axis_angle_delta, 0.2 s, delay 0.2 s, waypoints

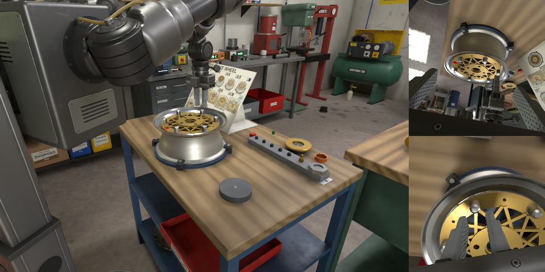R 552 -166 167, 0 0 -100, -19 -98 0, 26. L 535 110 307, -21 -60 -77, 95 -33 0, 110. Base. Camera -295 -621 477, 80 42 -43, 46 -89 -1

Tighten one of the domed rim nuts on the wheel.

right position: 0.9 0.0 -2.9; rotation: -0.01 -0.01 1.00 25.3; gripper: 0.0
left position: 0.0 -0.1 0.1; rotation: -0.03 -0.02 -1.00 0.4
base: 0.1 0.0 0.0
